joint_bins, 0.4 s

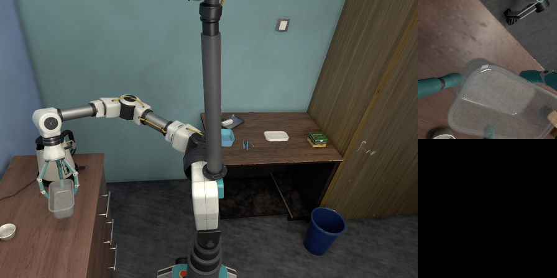R joints 106 39 -90 76 -67 90 111, 610 -91 262, -10 31 -95, -29 90 33, 87, tips 0 -44 200, 45 28 200, -44 28 200. Torso joints 248. Base. Camera 171 784 1213, -11 -79 -60, -99 7 10

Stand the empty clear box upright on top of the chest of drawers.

118 122 125 126 122 115 133 105 128 128 128 128 128 128 128 128 128 128 128 128 128
